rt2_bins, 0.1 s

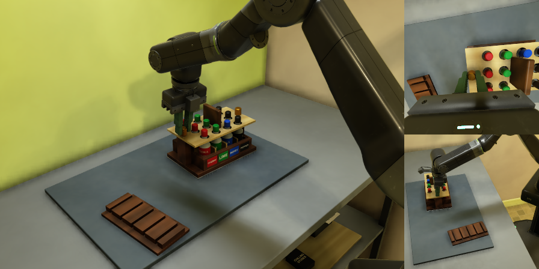R 532 -481 136, 9 -10 -99, -72 -70 0, 18. Base. Camera 396 431 621, 8 -87 -48, -100 -8 -2

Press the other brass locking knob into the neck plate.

0 128 128 128 128 128 128 254 128 128 128
